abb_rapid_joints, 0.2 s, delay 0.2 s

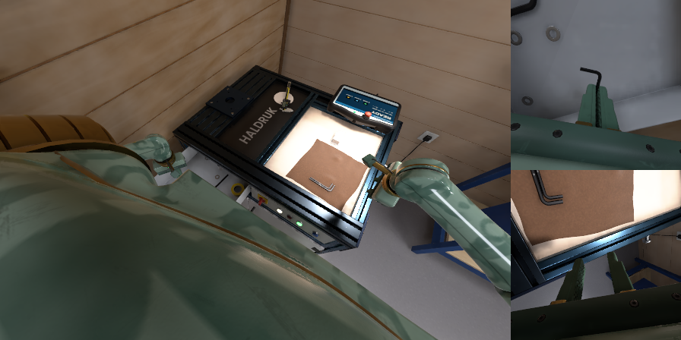R joints 50 35 -69 106 65 -99 6, 479 -149 1023, 42 0 -91, 91 -2 42, 33. L joints -35 52 7 94 72 -72 -103, 183 522 847, 0 1 -100, -85 53 1, 4. Torso joints 497. Base. Head 34 60. Camera 79 38 1518, 41 28 -87, 57 -82 0
T_ROB_R: MoveAbsJ [50.4,34.9,-69.1,106.3,65.0,-99.5,6.0], vmax, fine, tool0;
T_ROB_R: g_MoveTo 32.9;
T_ROB_L: MoveAbsJ [-35.3,51.8,7.4,94.1,72.1,-72.2,-102.9], vmax, fine, tool0;
T_ROB_L: g_MoveTo 3.6;
Set_torso [497.2];
Set_base [0.0,0.0,0.0];
Set_head [34.5,60.2];

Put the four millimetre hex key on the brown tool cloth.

T_ROB_R: MoveAbsJ [50.2,34.9,-69.1,106.1,64.8,-99.2,5.8], vmax, fine, tool0;
T_ROB_L: MoveAbsJ [-40.0,55.9,11.4,104.0,75.3,-77.6,-93.2], vmax, fine, tool0;
T_ROB_L: g_MoveTo 4.2;
Set_torso [498.3];
Set_base [0.2,-0.2,0.0];
